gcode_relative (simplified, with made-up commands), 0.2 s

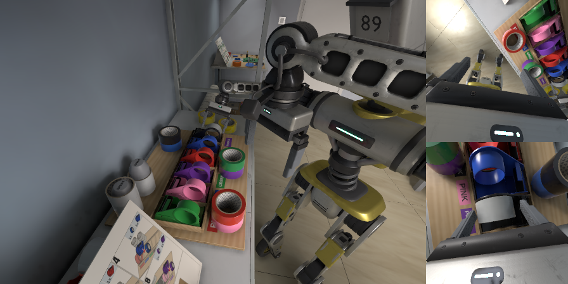R 253 -507 96, 52 30 -80, 75 -61 25, 95. L 402 -22 343, 0 0 -100, 0 -100 0, 110. Base. Camera 662 192 605, -41 -70 -59, -87 50 1

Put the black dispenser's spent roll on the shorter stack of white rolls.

T1 G91 G1 X1.8 Y-0.3 Z-13.5
